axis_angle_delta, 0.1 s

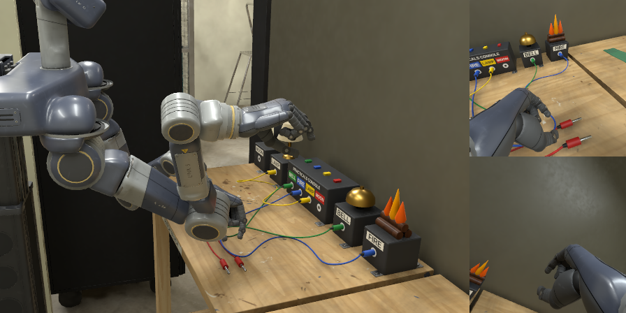R 499 -318 389, 72 0 -69, 69 0 72, 14, tips 15 26 124, 15 68 125, 7 43 74, -10 40 66, -22 39 59. L 425 -53 63, 5 -49 -87, -99 -16 3, 14, tips 15 -26 125, 15 -68 126, 6 -43 74, -10 -40 66, -21 -39 60. Base. Camera 186 -1174 676, 20 92 -33, 98 -21 2

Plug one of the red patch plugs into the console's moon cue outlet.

right position: 0.0 0.0 0.0; thumb: 0.0 0.0 0.0; index: 0.0 0.0 0.0; middle: 0.0 0.0 -0.1; ring: 0.0 0.0 -0.1; little: 0.1 0.1 0.0
left position: 0.2 -1.0 0.0; gripper: 1.4; thumb: 0.0 0.0 0.0; index: 0.0 0.0 -0.1; middle: 0.0 0.0 0.0; little: 0.0 0.0 -0.1
base: 0.0 0.0 0.0
